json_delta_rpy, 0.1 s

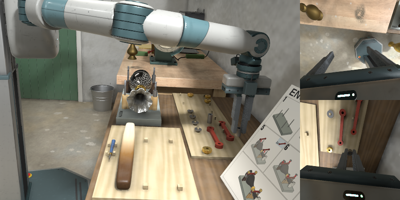R 672 -618 885, 0 -1 -100, 97 -25 0, 17. L 380 330 1078, 0 0 -100, 0 -100 0, 128. Base. Camera 180 -1302 1237, 27 91 -33, 96 -26 5

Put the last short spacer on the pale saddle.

{"right": {"position": {"x": -13.5, "y": 17.0, "z": 9.1}, "grip": 0.11}}
